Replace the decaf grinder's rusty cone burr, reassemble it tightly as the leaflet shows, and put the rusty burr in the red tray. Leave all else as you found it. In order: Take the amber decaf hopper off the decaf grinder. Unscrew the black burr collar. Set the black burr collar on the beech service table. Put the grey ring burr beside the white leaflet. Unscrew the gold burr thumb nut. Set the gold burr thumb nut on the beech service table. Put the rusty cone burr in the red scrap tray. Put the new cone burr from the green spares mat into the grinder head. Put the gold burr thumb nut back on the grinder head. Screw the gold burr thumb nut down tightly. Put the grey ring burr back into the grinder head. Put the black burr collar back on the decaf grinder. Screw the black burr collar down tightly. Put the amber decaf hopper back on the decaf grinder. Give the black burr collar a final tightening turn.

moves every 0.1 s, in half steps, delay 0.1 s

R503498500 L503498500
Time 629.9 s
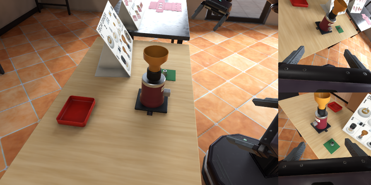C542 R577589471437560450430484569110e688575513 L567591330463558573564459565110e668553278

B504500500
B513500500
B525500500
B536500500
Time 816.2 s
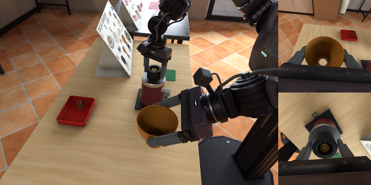C542 R519621415500600500409500542068e567527470 L510590324418556513515500599094e629555272

R501498502500390500500e495508497
R501500502500392500500
R503500503500392500500e496504495
R504498502500398500500
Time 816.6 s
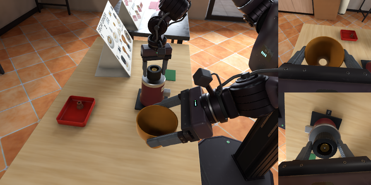C542 R519621415500600500408500461068e567528471 L510590324418556513515500599094e629555272

R503498503500438500500
R501498502
R501500502500498500500
hold
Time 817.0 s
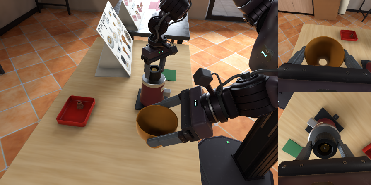C542 R519621415499600500422500438068e568527470 L510590324418556513515500599094e629555272

R503498503500500500460
R503498503500502500460
R503498503500506500460
R503500503500514500500
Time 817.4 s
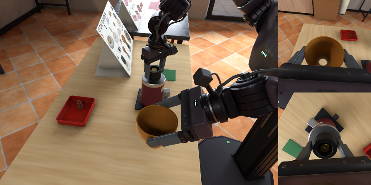C542 R519621415500600501421500439068e568527470 L510590324418556513515500599094e629555272

R501500502500530500500
R503500503499566498460
R503500503499600498490
R503500503500614500490
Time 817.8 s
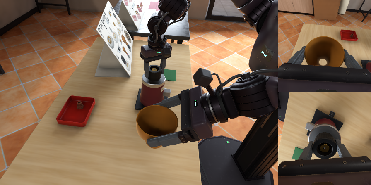C542 R519621415500600500402500482059e566530472 L510590324418556513515500599094e629555272

R503500503500616500490
R503500503500618500500e494512500
R504500505500618500500
R505500503500618500500e497502497
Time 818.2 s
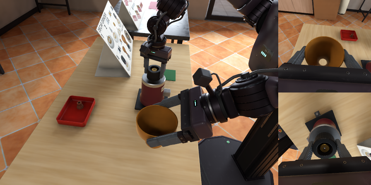C542 R519621415500600500425500566059e564534473 L510590324418556513515500599094e629555272

R505500503500616500500e500496494
R505500503500616500500e499498493
R505500503500618500500e496504495
R504500502500618500500e496504495
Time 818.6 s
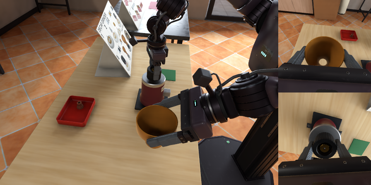C542 R519621415500600500504500600059e564533473 L510590324418556513515500599094e629555272

R504500502500616500500e496504495
R504500502501616502500e498502494
R506500500501618502500e499500493
R506500500500618500500e498502494
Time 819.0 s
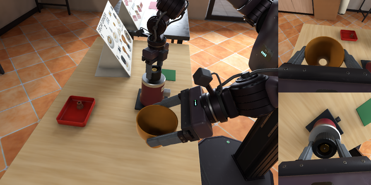C542 R519621416500600500581500559059e564533473 L510590324418556513515500599094e629555272

R506500500500616500500e498502494
R504500502500618500500e498502494
R503500500500618500500e498500491
R504498502500624500500e495506494
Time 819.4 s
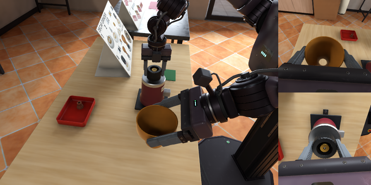C542 R519621415501600500598499478059e564533473 L510590324418556513515500599094e629555272

R504498502500626503500e499502498
R504498502500626500500
R504498502500616500500e498502494
R504498502500576500500
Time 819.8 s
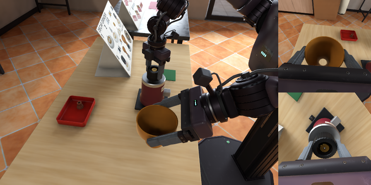C542 R519621415500600500545500411059e564534473 L510590324418556513515500599094e629555272

hold
hold
R501498502500504500500
R501498502500510500500
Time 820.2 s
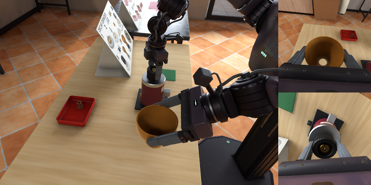C542 R519621416500600500534500406058e564533473 L510590324418556513515500599094e629555272

R501498502500538500500e496504495
R501498502500562500500
R504498502500552500500
hold
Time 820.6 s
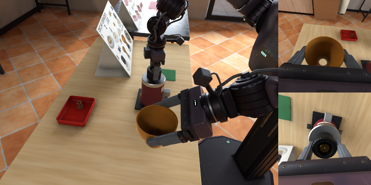C542 R519621415500600500506500400059e564535473 L510590324418556513515500599094e629555272

hold
hold
R501498502498506501517
hold
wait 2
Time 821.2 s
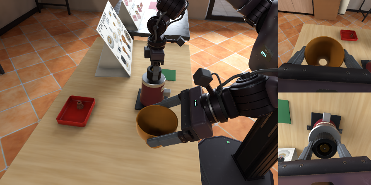C542 R519621415500600500504500400071e564535474 L510590324418556513515500599094e629555272

hold
R503500503500502500500
R503492503 L504498520499504498500
R503476500 L507496553499510498500
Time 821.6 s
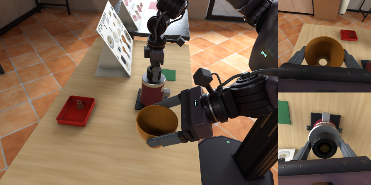C542 R519621416500600500502500400076e564535474 L510590324418556513515500599094e628555273

R501462502e509478489 L509494586499516496500
R503456503e517466485 L510492611499522496500
R499454514501486504500e522462494 L512490625499524496500
R491454529501460513500e527466516 L513492627499526496500
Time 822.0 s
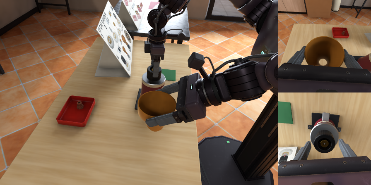C542 R519613416500600500504500400076e568528473 L512589344422558523529500596094e618549277

R481464548502434520500e533474540 L513492627499526498500
R476482564504412526500e533490559 L513492627500526500500
R473492569511402530500 L513490627500526500500
R471496570518400532500e532510570 L512490625500526500500e440478553
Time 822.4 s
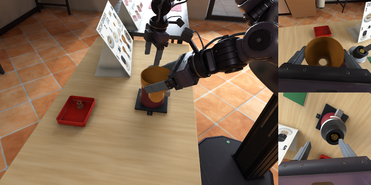C542 R515607427484599498555507417076e576524486 L514588372429560537547500588094e605543286

R471496570523402533500e528528574 L513492624501526502500e443480556
R473496569529404533500e526542578 L513490624503526503500e444488557
R473494569535404533500e529550576 L513490624504526505500e445494559
R473494569540408534500e535552570 L512490620505526506500e449496563
